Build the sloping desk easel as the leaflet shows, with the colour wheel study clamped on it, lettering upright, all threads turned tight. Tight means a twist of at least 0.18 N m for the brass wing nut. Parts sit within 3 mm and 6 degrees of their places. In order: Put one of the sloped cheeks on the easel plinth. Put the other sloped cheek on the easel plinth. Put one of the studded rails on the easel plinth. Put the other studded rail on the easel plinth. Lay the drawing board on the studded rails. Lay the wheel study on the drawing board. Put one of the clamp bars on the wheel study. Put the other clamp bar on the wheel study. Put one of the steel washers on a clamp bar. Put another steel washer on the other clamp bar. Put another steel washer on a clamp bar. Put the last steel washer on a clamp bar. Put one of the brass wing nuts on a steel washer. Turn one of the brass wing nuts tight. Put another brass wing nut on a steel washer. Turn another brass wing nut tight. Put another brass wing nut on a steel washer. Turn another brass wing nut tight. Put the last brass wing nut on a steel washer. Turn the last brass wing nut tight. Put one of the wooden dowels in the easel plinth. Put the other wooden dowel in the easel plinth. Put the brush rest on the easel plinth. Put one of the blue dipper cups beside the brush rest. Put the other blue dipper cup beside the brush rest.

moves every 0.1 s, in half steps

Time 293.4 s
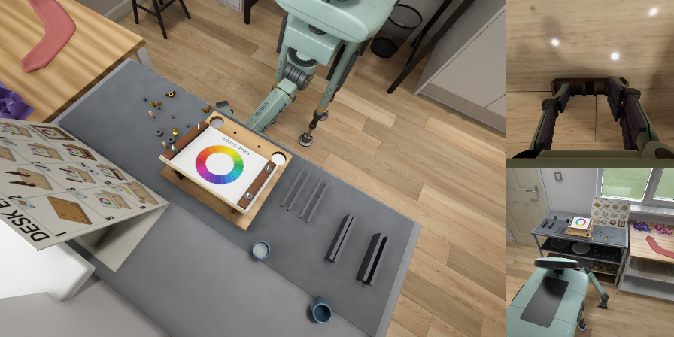C567 R470834455501600500584499446059e503729383

R485500475
R481500468
R478500465e508494487
R475500462e508494487
R474500460e506490487
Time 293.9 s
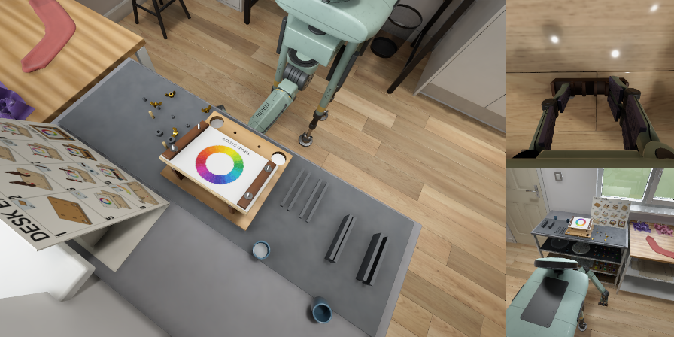C567 R465834446501600500584499446059e505727380

R473500458e505488490
R475500462498500501500
R474500460
R477500461
R475500458
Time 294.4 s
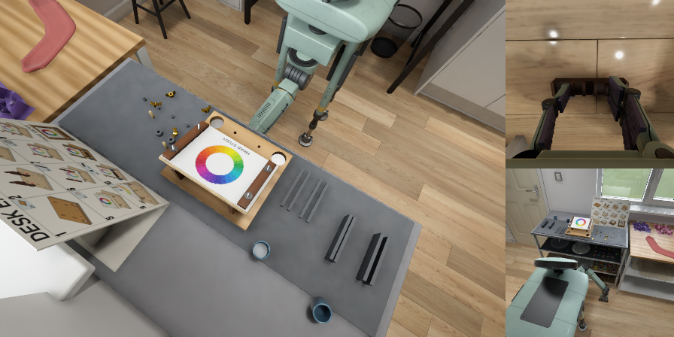C567 R458834436501600500584499446059e506724377

R474500460
R474500460
R475500462
R473500458
R474500460
